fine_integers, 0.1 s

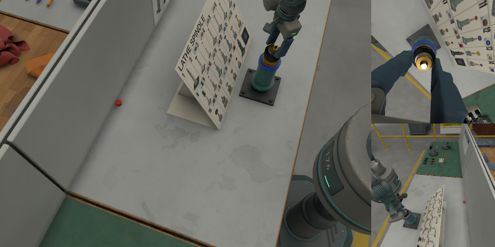R 310 -427 250, 5 -11 -99, 40 -91 12, 44. Base. Camera 591 341 1116, 0 -46 -89, -100 -2 1
30960,-42718,25010,29585,6144,368,4377,0,0,0

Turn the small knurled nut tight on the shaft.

31827,-42183,24950,27476,12802,775,4377,8,-16,-1
